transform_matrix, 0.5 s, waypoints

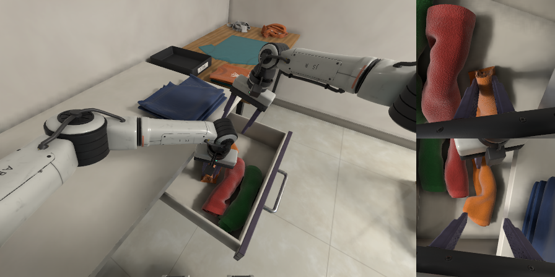R 604 -98 853, 3 28 -96, 51 82 26, 79. L 471 -4 714, 10 14 -99, 18 97 16, 28. Base. Head 0 49. Camera 148 0 1284, 66 0 -75, 0 -100 0
right matrix: -0.858 0.512 0.033 0.604 0.499 0.818 0.285 -0.098 0.119 0.261 -0.958 0.853; gripper: 0.079
left matrix: -0.979 0.180 0.096 0.471 0.192 0.971 0.141 -0.004 -0.068 0.156 -0.985 0.714; gripper: 0.028
base: 0.000 0.000 0.000
head: -0.002 0.849

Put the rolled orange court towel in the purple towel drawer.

right matrix: -0.858 0.512 0.033 0.604 0.499 0.818 0.284 -0.098 0.119 0.261 -0.958 0.853
left matrix: -0.913 0.386 0.132 0.437 0.401 0.909 0.114 0.024 -0.076 0.157 -0.985 0.723; gripper: 0.027
